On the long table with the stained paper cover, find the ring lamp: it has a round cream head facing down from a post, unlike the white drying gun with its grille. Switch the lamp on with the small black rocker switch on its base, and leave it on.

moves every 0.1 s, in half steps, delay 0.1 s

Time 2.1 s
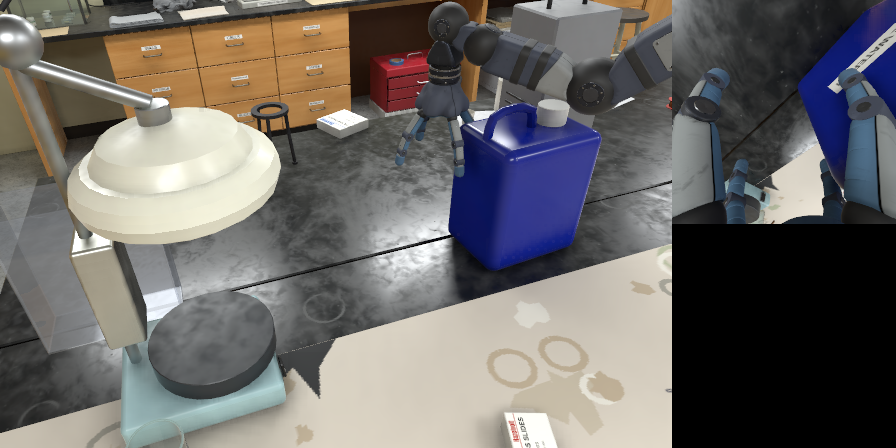C535 R547620487500600500531500405150t500414647i586500647m500586647r414500647e603577454

hold
B505499500
B518496500
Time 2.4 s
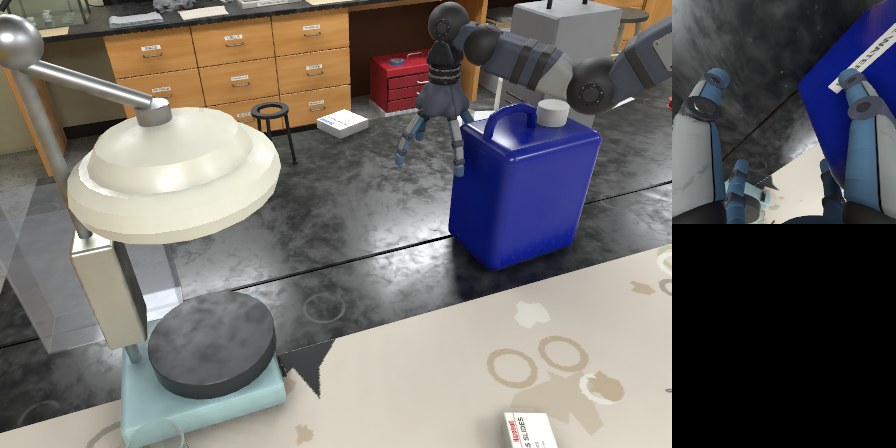C535 R547620487500600500531500405150t500414647i586500647m500586647r414500647e603577454

B533493500
B543491500
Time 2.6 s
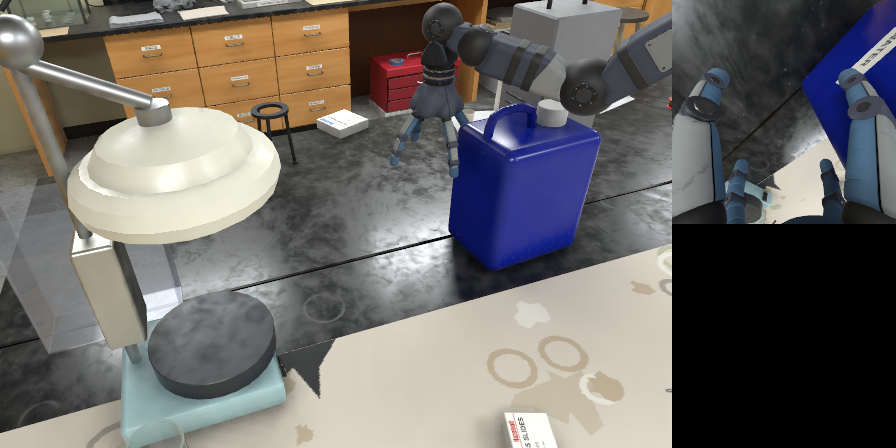C535 R543620486500600500531500405150t500414647i586500647m500586647r414500647e600577454

B545491500
B539492500
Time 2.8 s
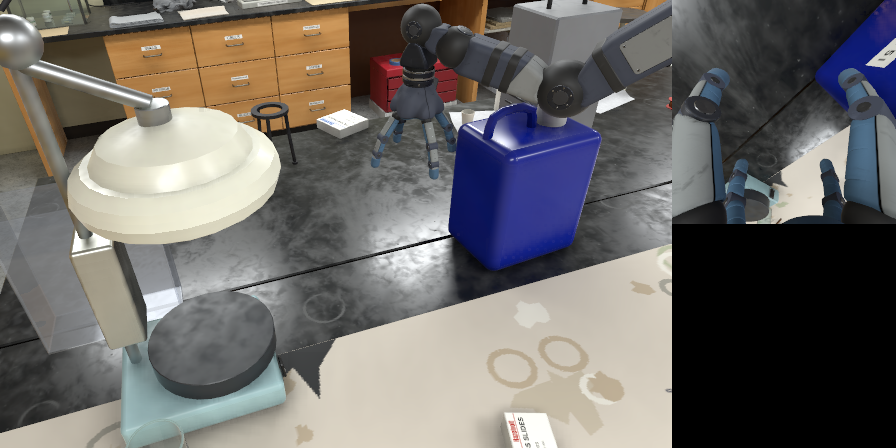C535 R532620485500600500531500405150t500414647i586500647m500586647r414500647e590577453

B526494500
hold
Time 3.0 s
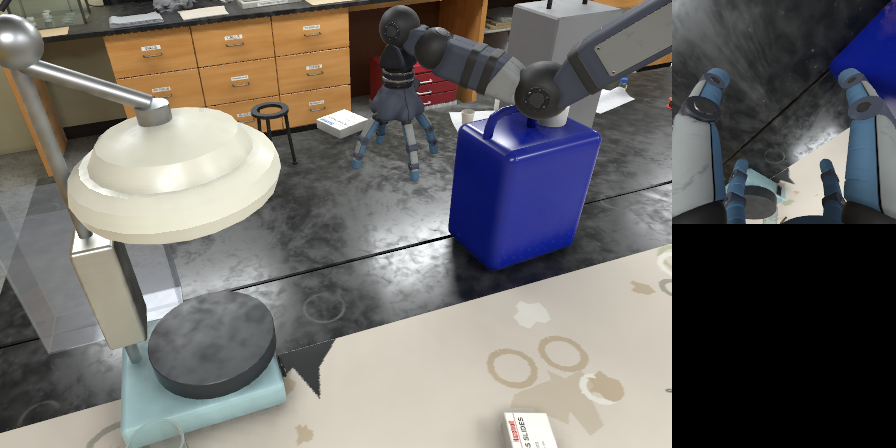C535 R524620484500600500531500405150t500414647i586500647m500586647r414500647e581577452

hold
hold
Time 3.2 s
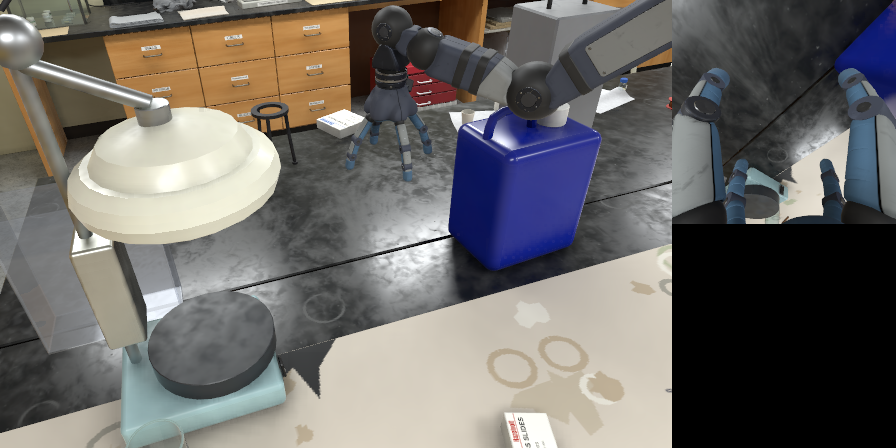C535 R523620484500600500531500405150t500414647i586500647m500586647r414500647e578577451

hold
hold
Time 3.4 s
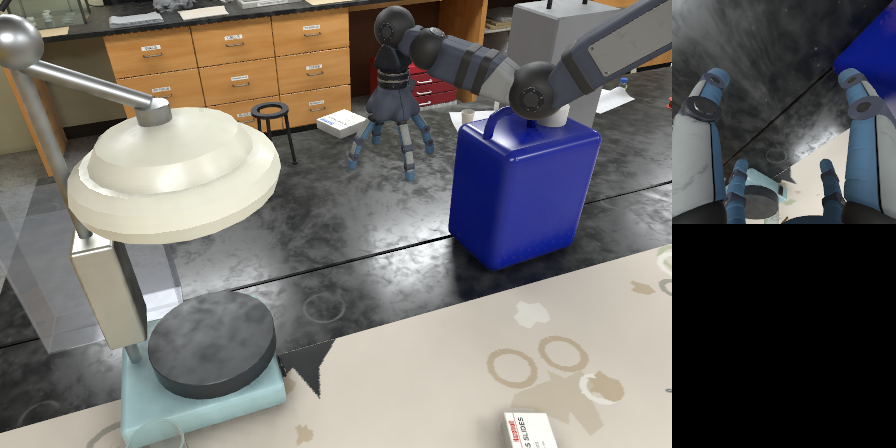C535 R523620484500600500531500405150t500414647i586500647m500586647r414500647e578577452

hold
Rt500502501i499500500m500499500r501500500
Rt500524508i488501505m500488505r512501505
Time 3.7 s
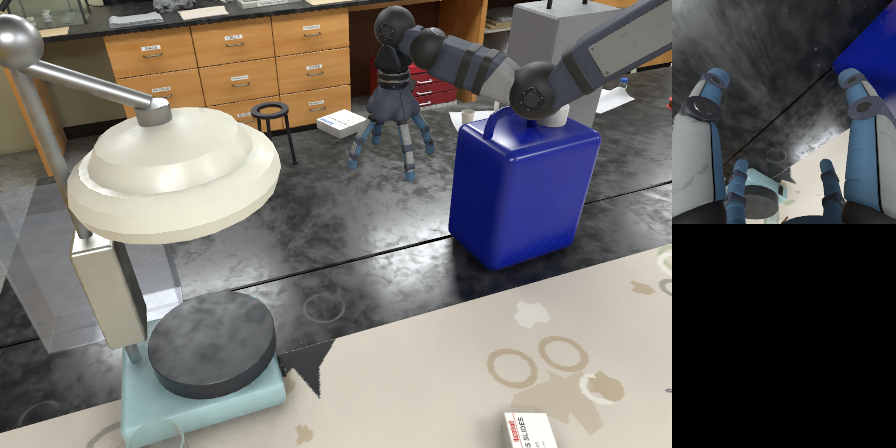C535 R523620484500600500531500405150t500414647i586500647m500586647r414500647e579577452

Rt500557510i466502510m500466510r534502510
Rt500584498i451504509m499451509r549502509
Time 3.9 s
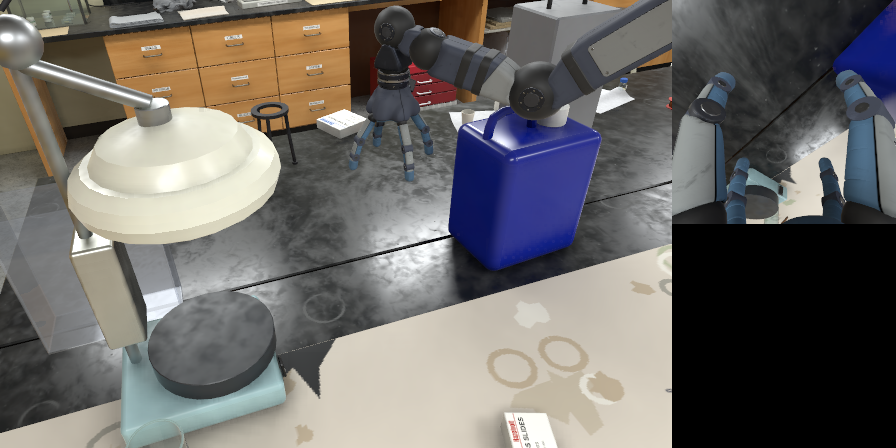C535 R523620484500600500531500405137t500427652i580500649m500580649r420500649e579577452

Rt500589477i453503505m499453505r547502505
Rt500558476i462502500m499462500r538501500
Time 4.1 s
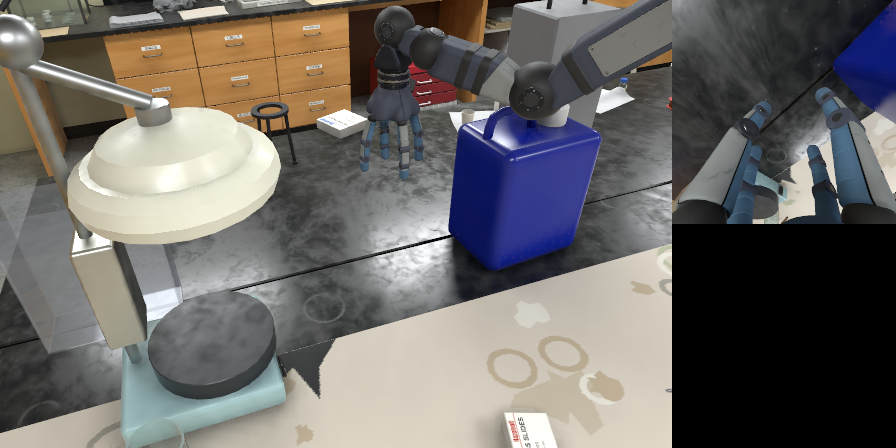C535 R523620484500600500531500405051t500483654i550503657m500550657r450502657e578577451

hold
Rt500507495i492501499m500492499r508500499
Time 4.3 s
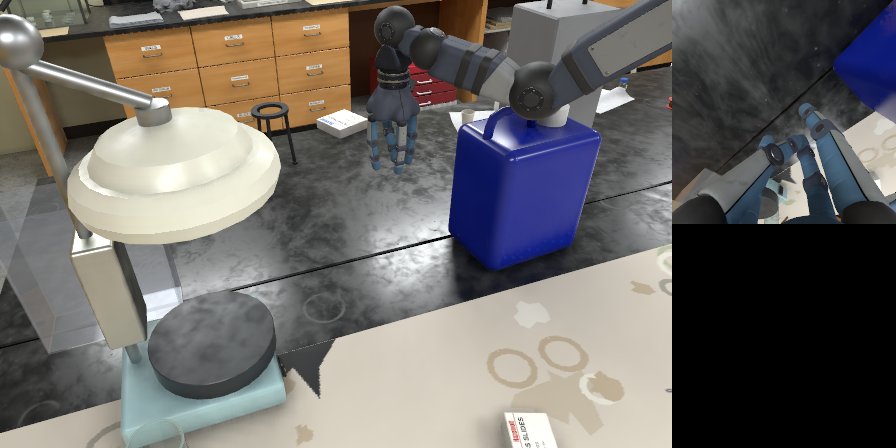C535 R523620484500600500531500405000t500521636i529504657m499530657r471503657e578577451

Rt500502498i495499495m500490495r505500495
Rt500496503i495498481m501489481r506499483
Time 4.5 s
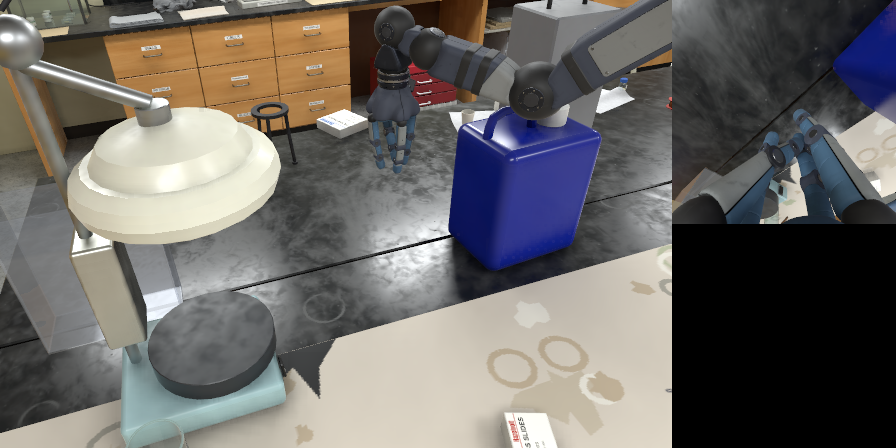C535 R523620484500600500531500405000t500521637i523504656m499529657r477502656e578577451

Rt500487507i496496464m501492462r504498464
Rt500479511i503497462m501498456r497498462
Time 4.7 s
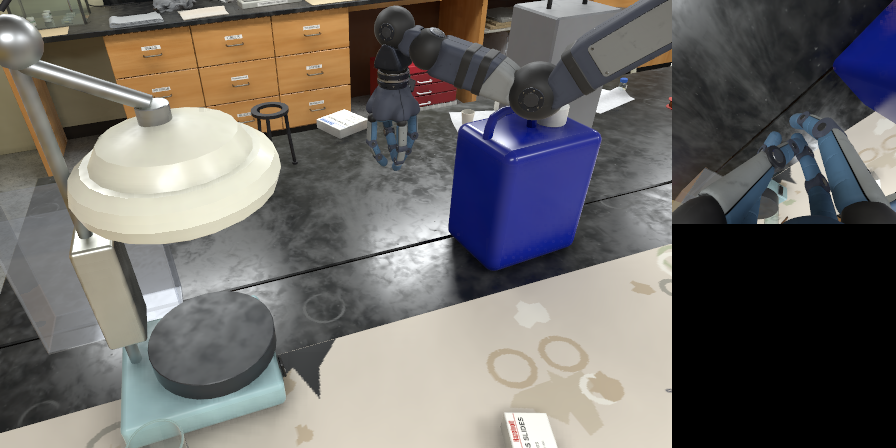C535 R523620484500600500531500405000t500522636i515503645m499526650r485502646e578577452

Rt500477512i509498472m501495466r491498471
Rt500484508m501493477
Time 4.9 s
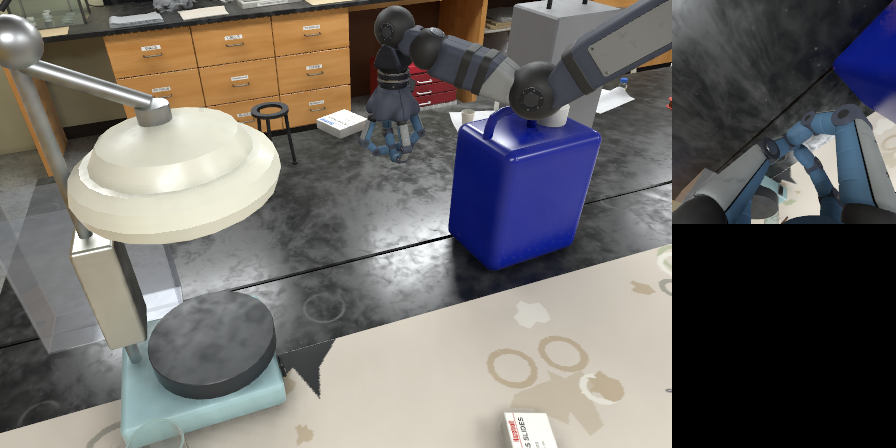C535 R523620484500600500531500405000t500510643i517500618m500523621r483500618e578577452

Rt500494501m500502494
Rt500498500i502500498m500501497r498500497
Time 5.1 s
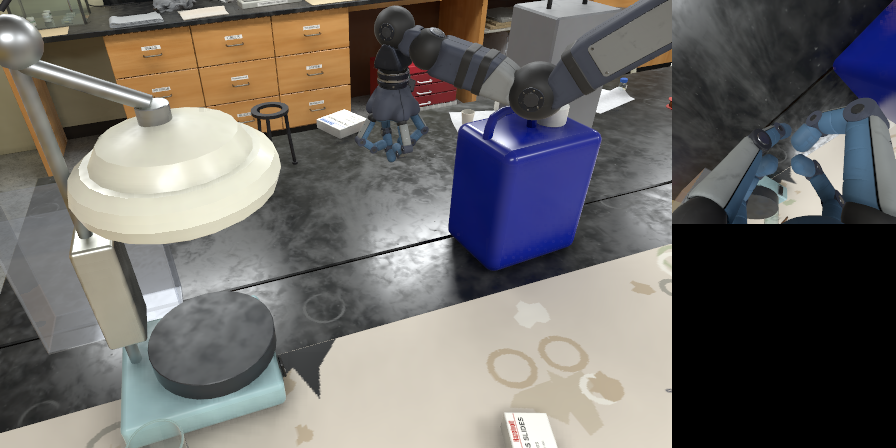C535 R523620484500600500531500405005t500501647i522500610m500522611r479500610e578577452

R495500491500504500500t500499500m500501498
R479498466500514500500
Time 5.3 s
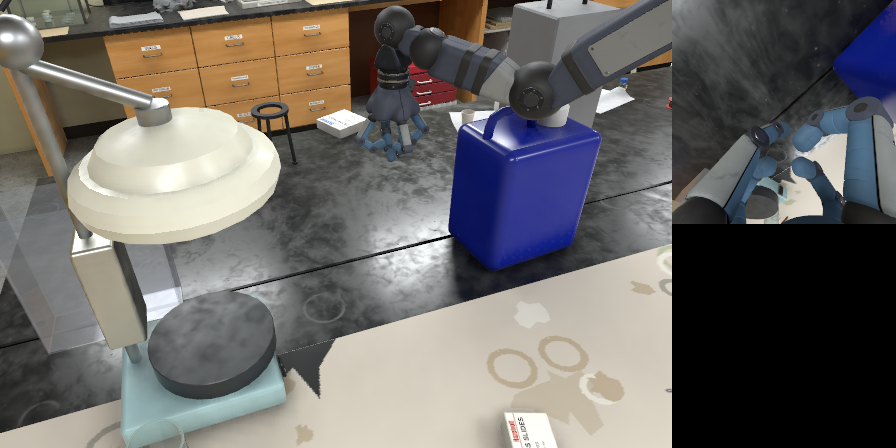C535 R523620484500600500531500405008t500500646i523500609m500523609r478500609e578577452

R461498436500524503500
R449500415502534507500
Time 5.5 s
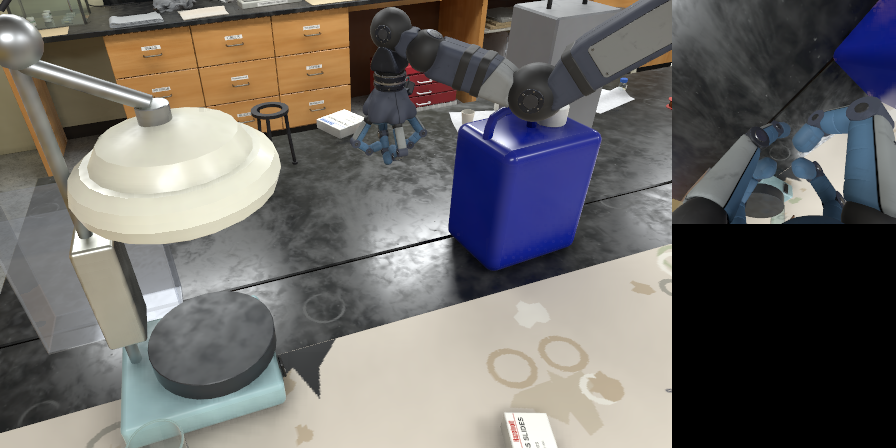C535 R520620479500600500524500403008t500499646i523500609m500523608r477500608e577577450

R448506404503542510500
R452512402502544514500
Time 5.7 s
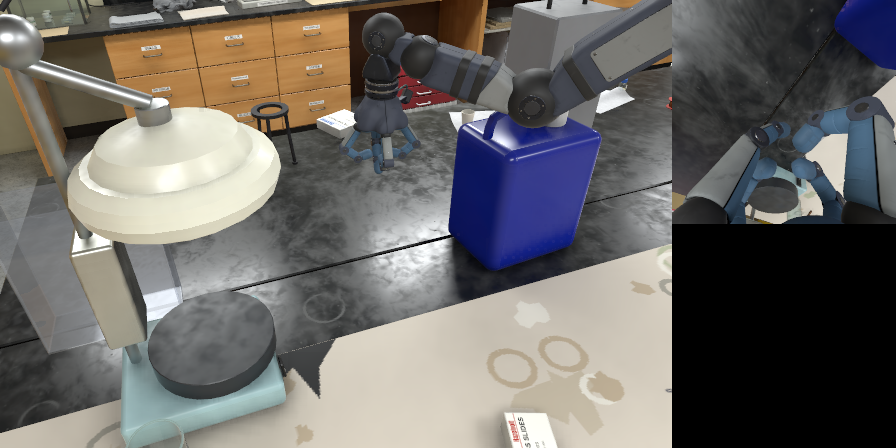C535 R514620469497600502510502401008t500499646i523500609m500523608r477500608e576577445

R457516403501544518500
R461522406498544522500
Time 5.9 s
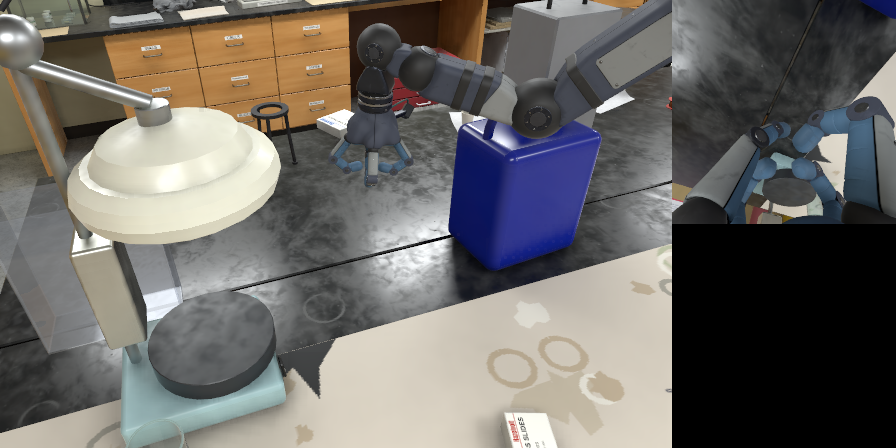C535 R509622458492600503493503400008t500499646i523500609m500523608r477500608e575579439

R463526408494544524500
R466530410491544528500
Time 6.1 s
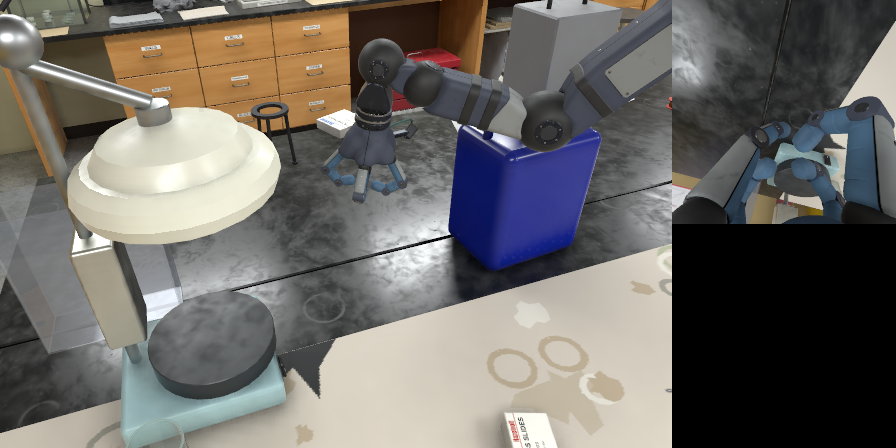C535 R505624448484599505477501403008t500499646i523500609m500523608r477500608e577582433

R468532411487544530500
R469534413483542532500
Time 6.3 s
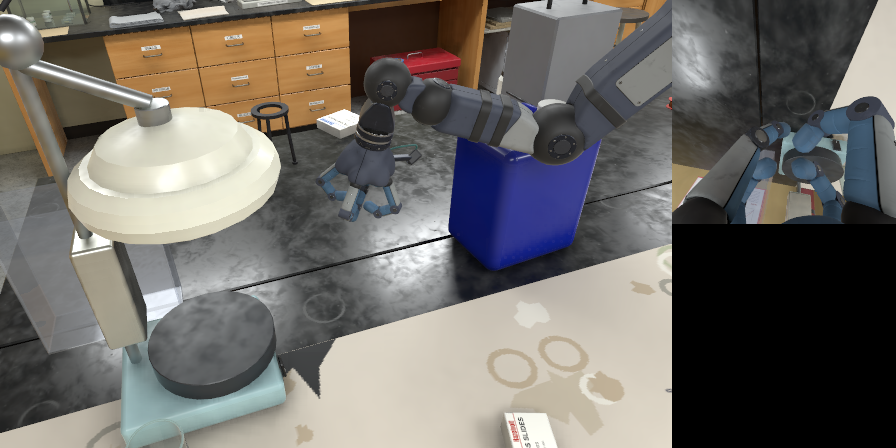C535 R501627438474597504461494408008t500499646i523500609m500523608r477500608e579585428

R467532421481536531500
R477526439483528525500e527518488
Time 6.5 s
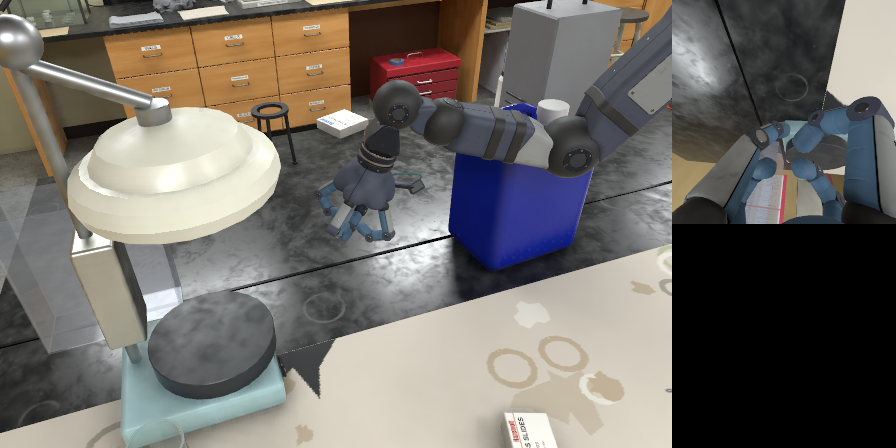C535 R497631429464593503449483416008t500499646i523500609m500523608r477500608e583589424

R482518451484520518500
R485516458485518516500
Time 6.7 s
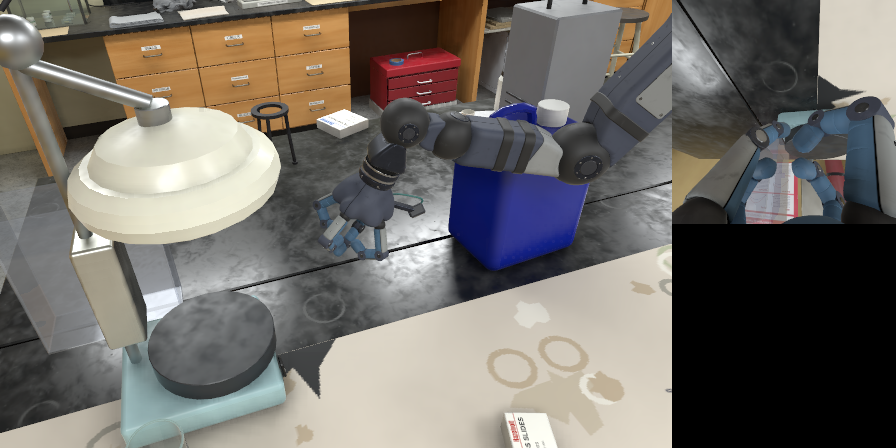C535 R495633423457590501443473422008t500499646i523500609m500523608r477500608e586591422

R481520452484518518500
R477522444474522523500
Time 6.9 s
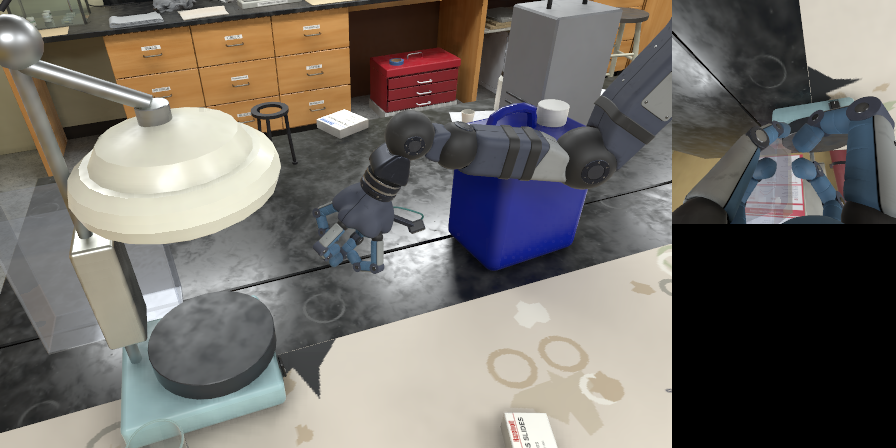C535 R493635418452588499440466428008t500499646i523500609m500523608r477500608e588592421

R474524432465526526500
R472524428459526526500
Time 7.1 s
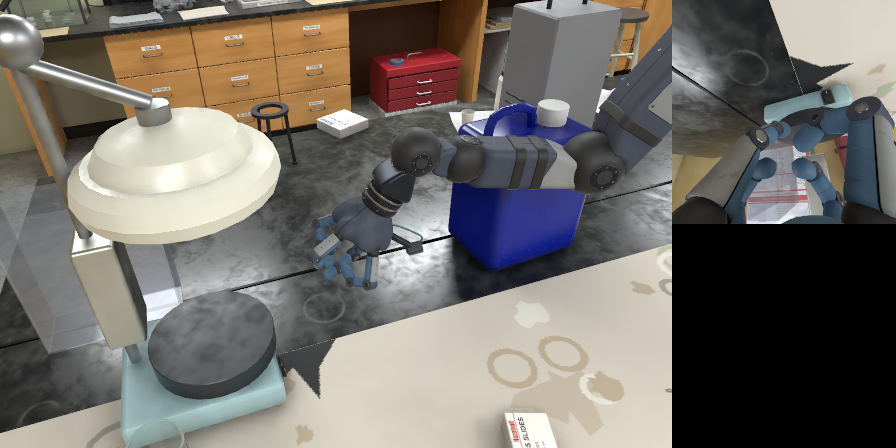C535 R490637411444583494437453438008t500499646i523500609m500523608r477500608e591593419

R473522431458524525500
R477518439461520521500
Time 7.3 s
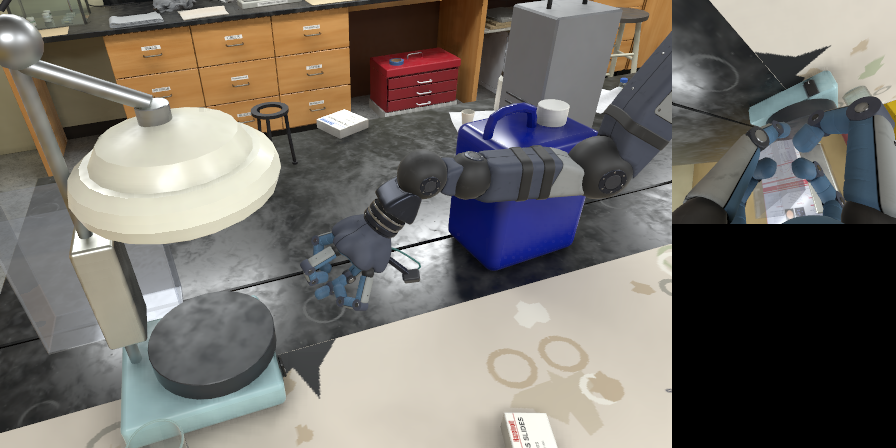C535 R486640403436576488437438453008t500499646i523500609m500523608r477500608e593594418

R482514448465516516500
R485510463472512514500
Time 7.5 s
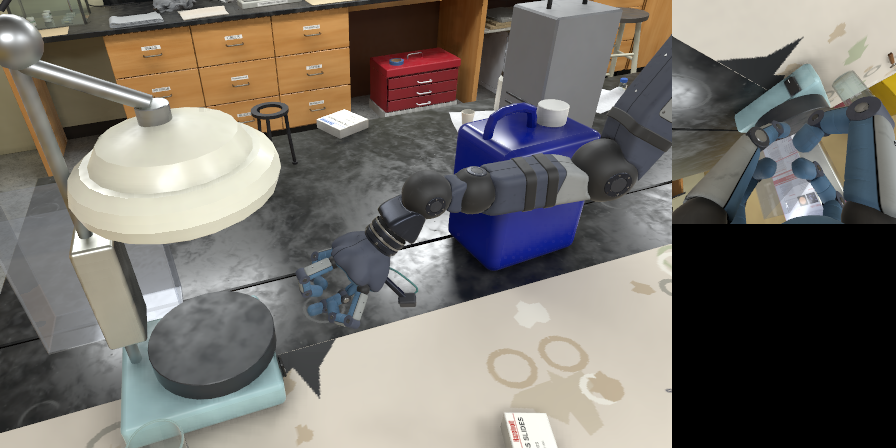C535 R484641396430569483438429467008t500499646i523500609m500523608r477500608e594595416

R490506474480508510500
R492504484486506505500
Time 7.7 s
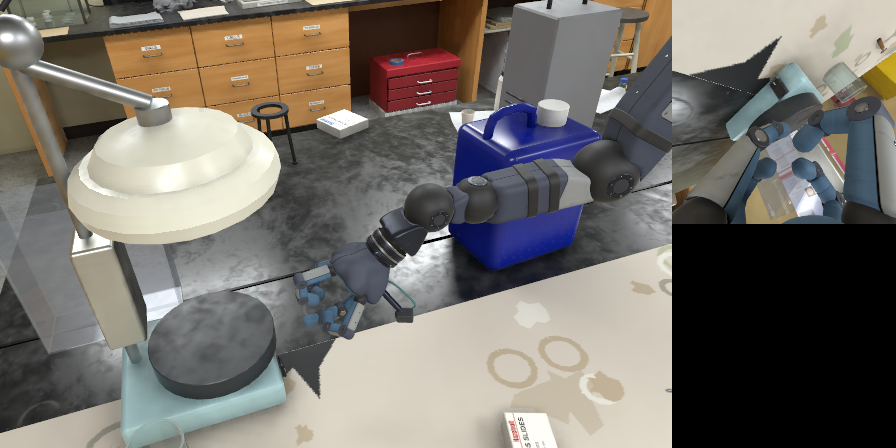C535 R483642392426564479440423477008t500499646i523500609m500523608r477500608e594595416

R495502491492504504500
hold
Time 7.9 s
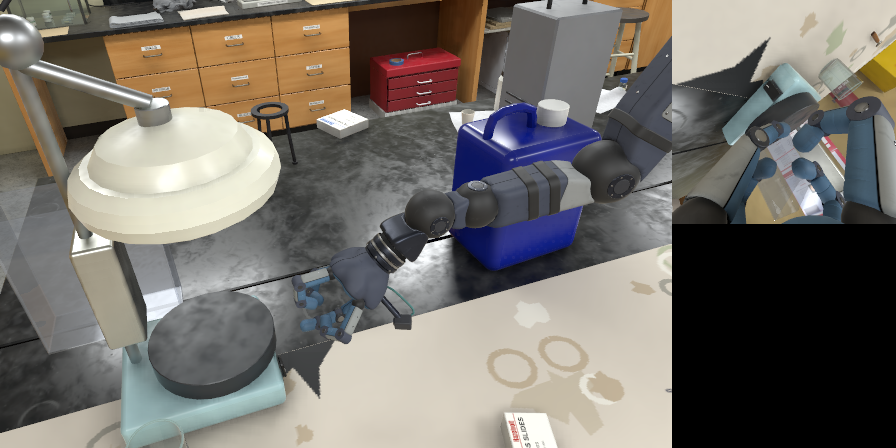C535 R482643391425562478441422481008t500499646i523500609m500523608r477500608e594595415

hold
hold
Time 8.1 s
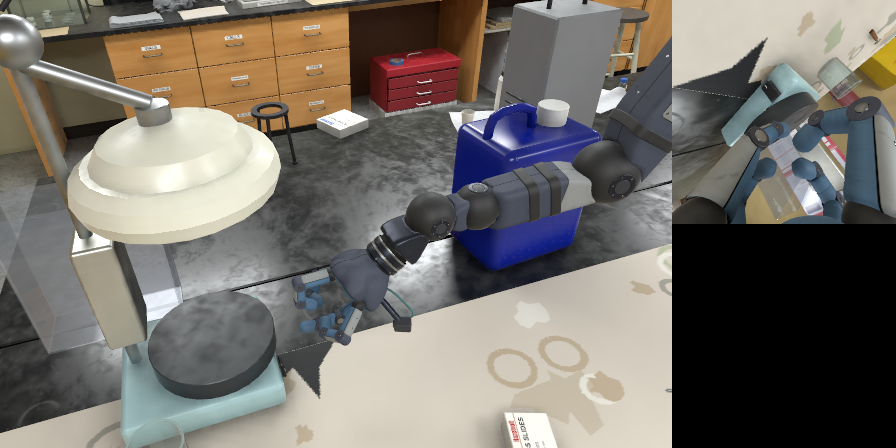C535 R482643390424561478441421482008t500499646i523500609m500523608r477500608e595595415

R500502500
R500512500e499512502
R500526500e499530502
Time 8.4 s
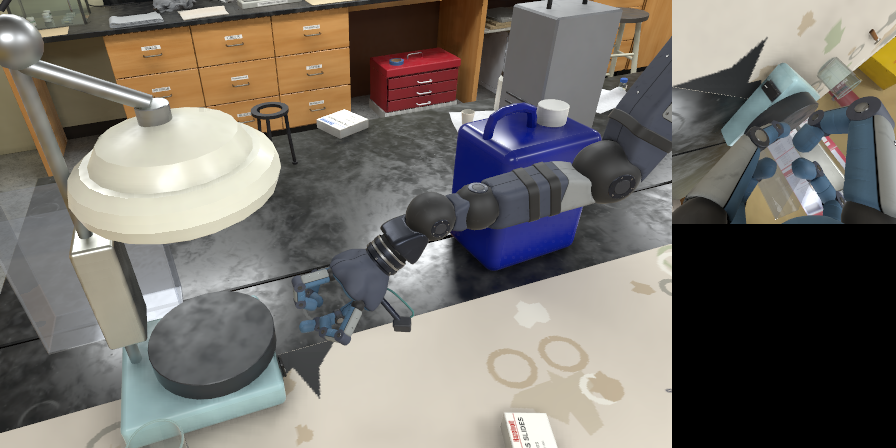C535 R482643390424561478441421482008t500499646i523500609m500523608r477500608e595595415

R502542501e499540502
R500548500e499540502
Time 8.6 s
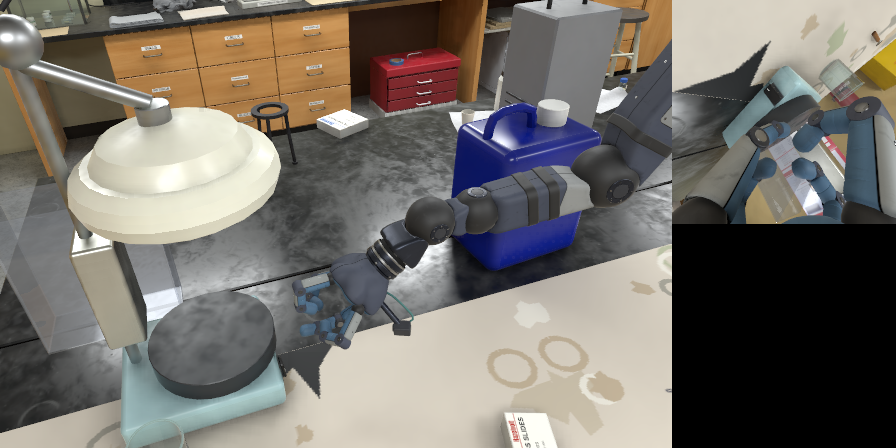C535 R482646390424561478441421482008t500499646i523500609m500523608r477500608e594598415

R500548500e497540500
R500542500e499540502
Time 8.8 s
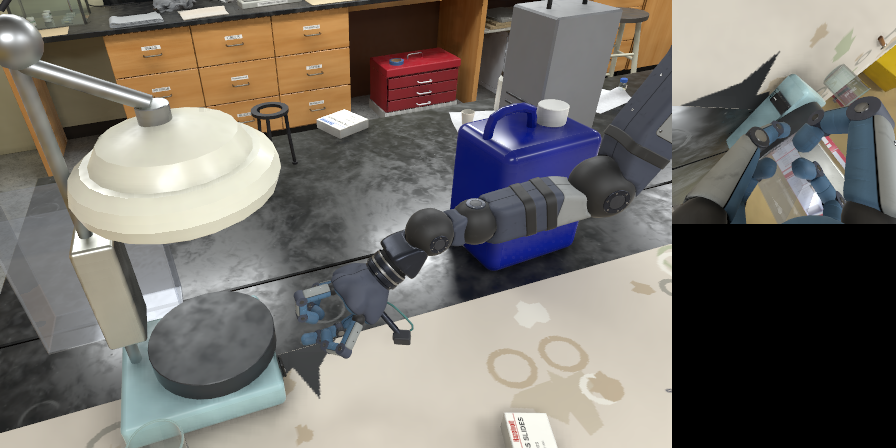C535 R482651390424561478441421482008t500499646i523500609m500523608r477500608e594602415

R500530500e502540501
Re502526501
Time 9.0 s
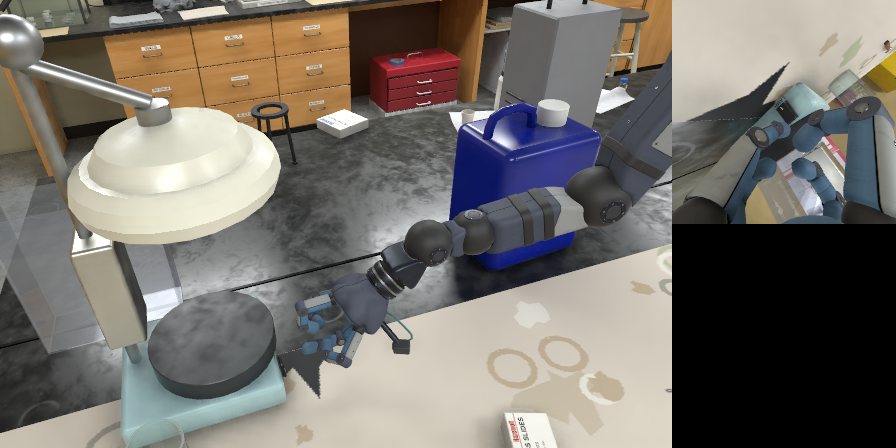C535 R482656390424561478441421482008t500499646i523500609m500523608r477500608e594607415

hold
hold
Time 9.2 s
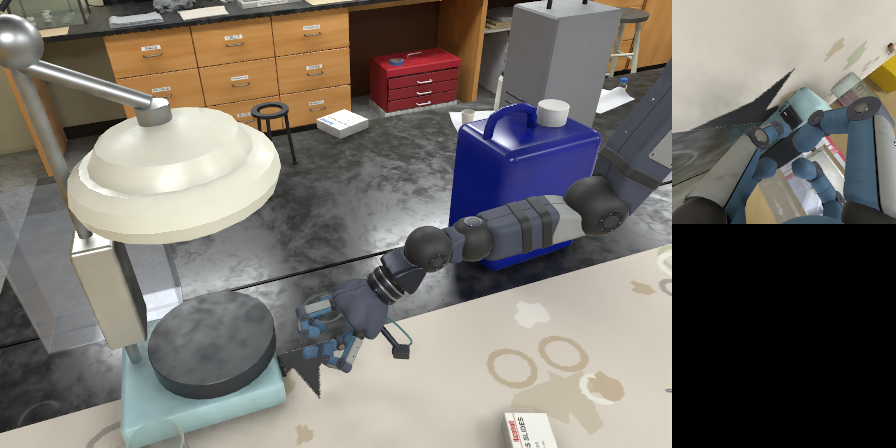C535 R482658390424561478441421482008t500499646i523500609m500523608r477500608e595610415

hold
hold
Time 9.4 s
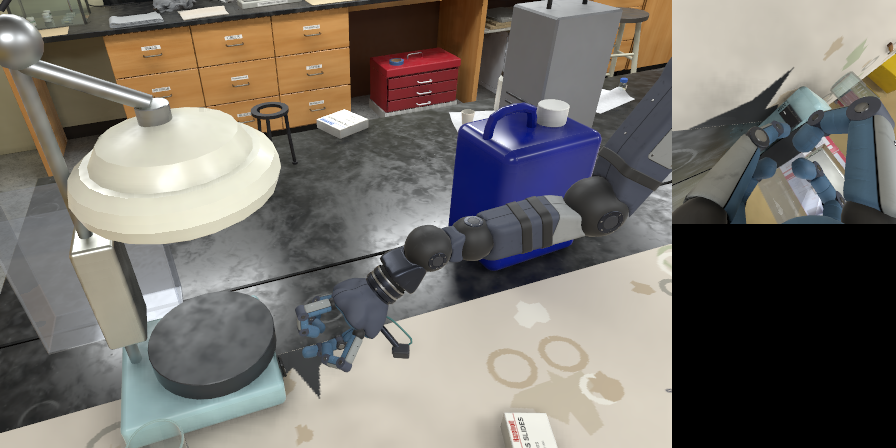C535 R482657390424561478441421482008t500499646i523500609m500523608r477500608e595610415

R500502500
R498504499
R496508499
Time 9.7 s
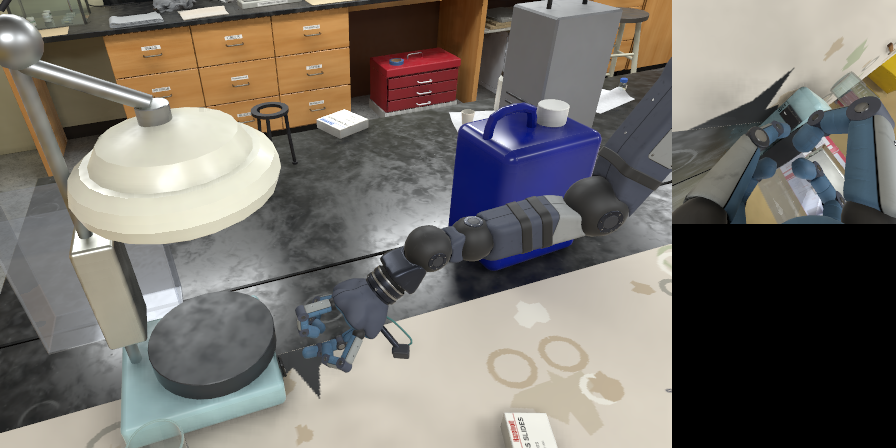C535 R482658390424561478441421482008t500499646i523500609m500523608r477500608e595610415

R496510499
R496510499
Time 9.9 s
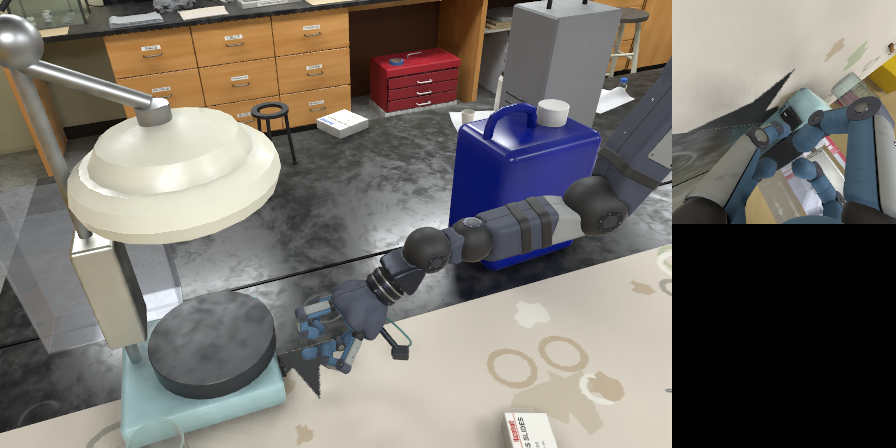C535 R481658390424561478441421482008t500499646i523500609m500523608r477500608e594610415

R496510499
R494510498
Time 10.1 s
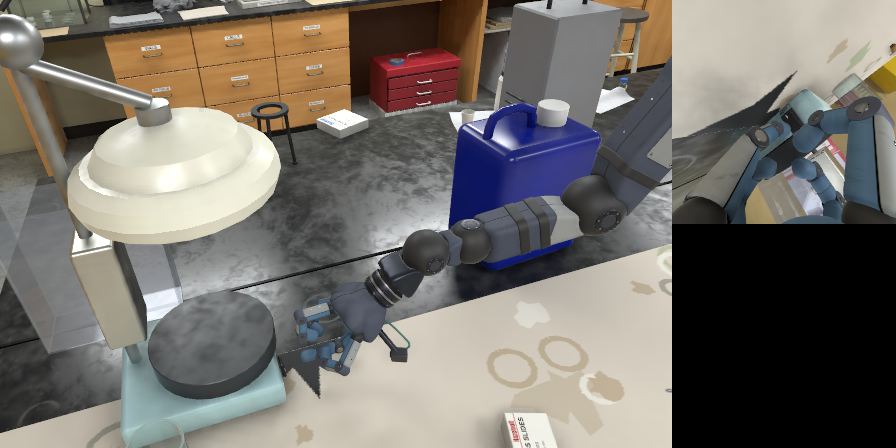C535 R481659390424561478441421482008t500499646i523500609m500523608r477500608e593609415

R494508498
R494508498
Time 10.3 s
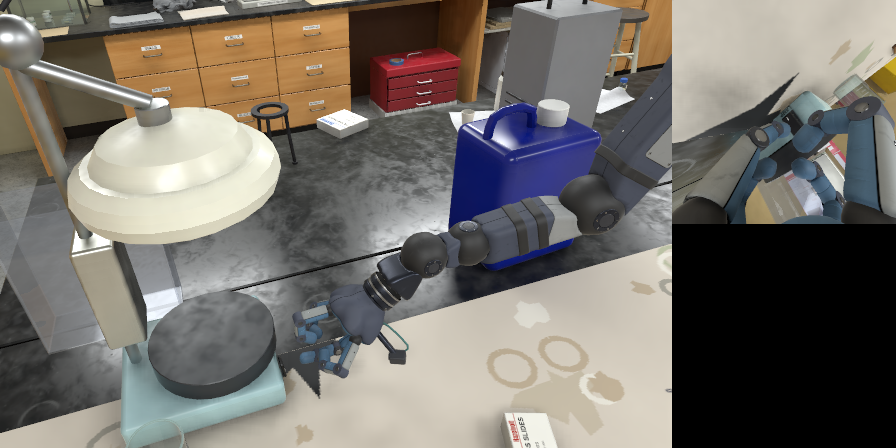C535 R480661390424561478441421482008t500499646i523500609m500523608r477500608e592609415

R494510501
R494510498
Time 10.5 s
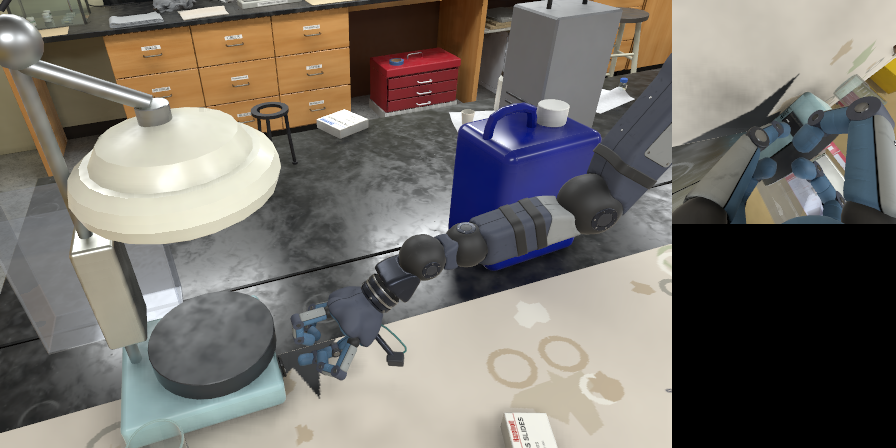C535 R480661390424561478441421482008t500499646i523500609m500523608r477500608e591608415

R494508498
R494508498
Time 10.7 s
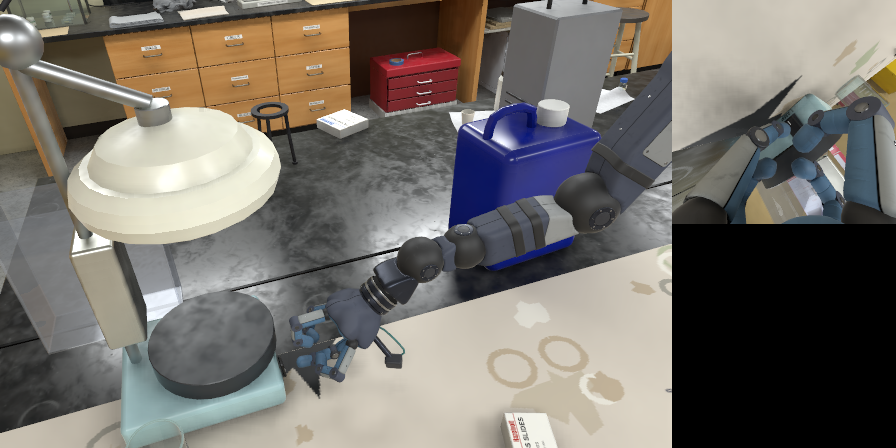C535 R479663390424561478441421482008t500499646i523500609m500523608r477500608e590608414

R493508499
R491506498
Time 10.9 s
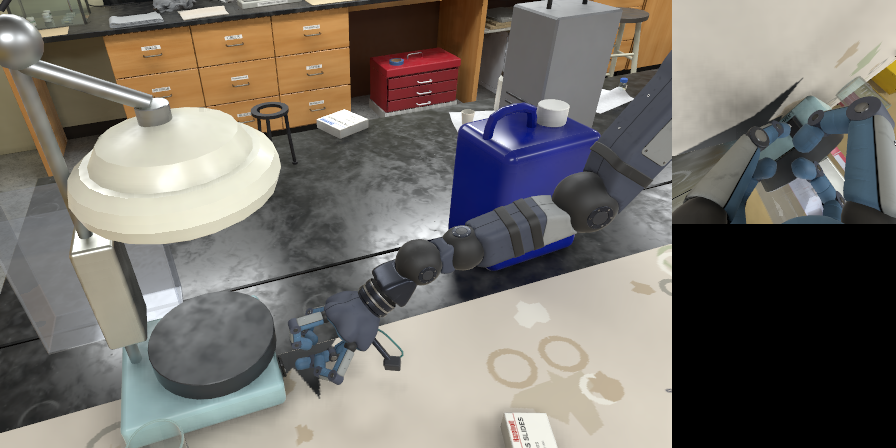C535 R478663389424561478441421482008t500499646i523500609m500523608r477500608e589607414

R492506497
R491504495
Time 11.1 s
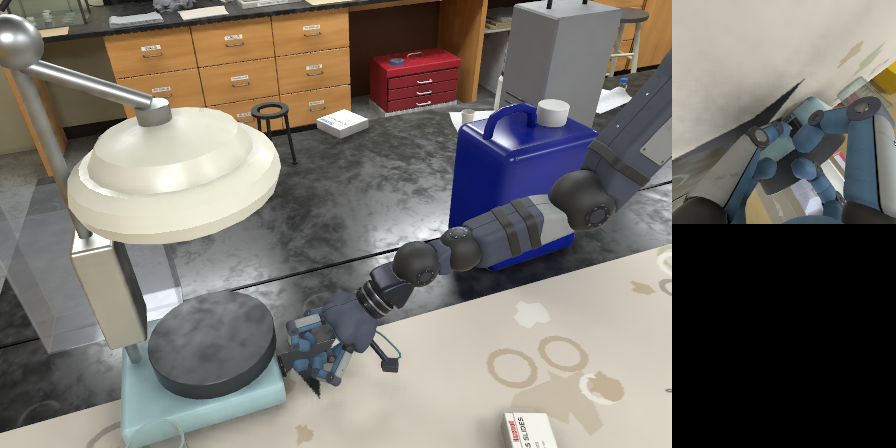C535 R477664389424561478441421482008t500499646i523500609m500523608r477500608e588606414

R490504497
R488502499
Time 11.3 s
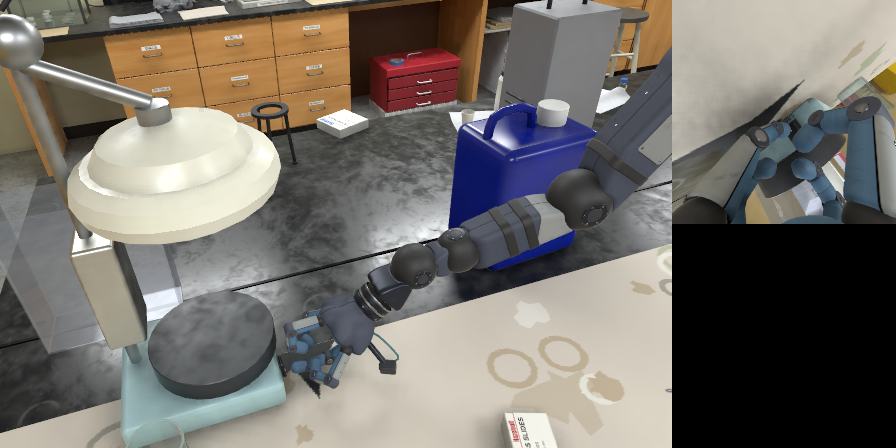C535 R476665389424561478441421482008t500499646i523500609m500523608r477500608e586605414

R491502498
R494500498
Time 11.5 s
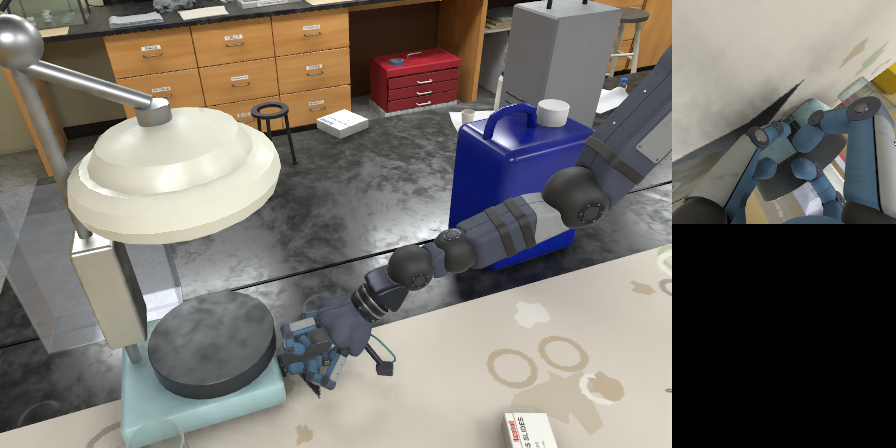C535 R475665388424561478441421482008t500499646i523500609m500523608r477500608e585604413

R496500499
R494500498
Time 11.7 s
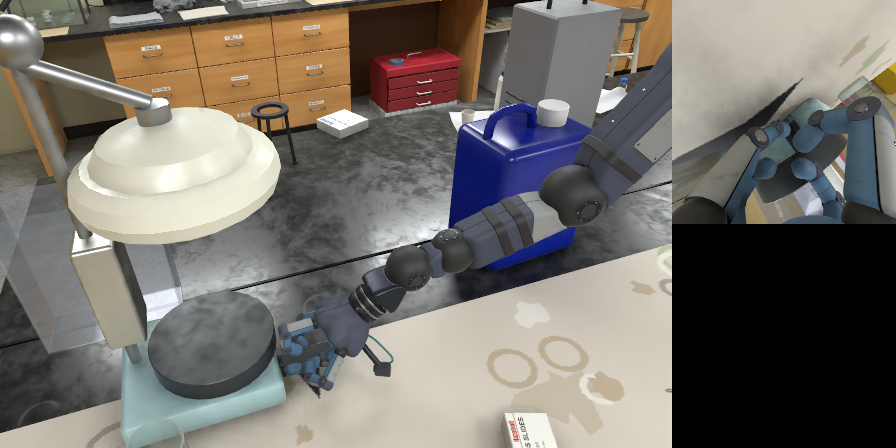C535 R474665388424561478441421482008t500499646i523500609m500523608r477500608e584603413

R491500498
R491500498t500501500
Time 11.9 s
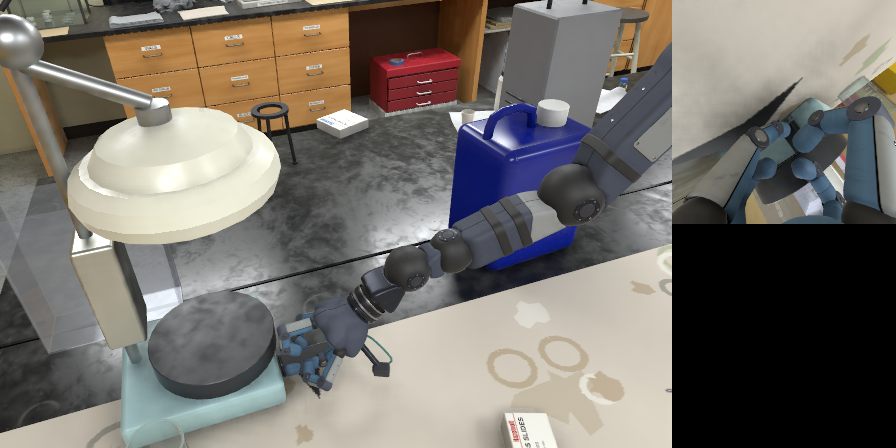C535 R474665388424561478441421482008t500499646i523500609m500523608r477500608e583603413

R491500498
R494498498
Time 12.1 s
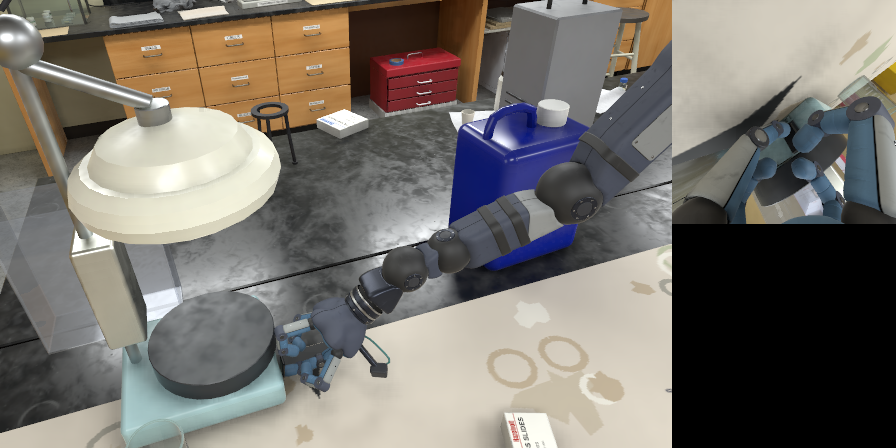C535 R473665388424562478441421482008t500499646i523500609m500523608r477500608e582602413

R490496497
R488496496t500500501
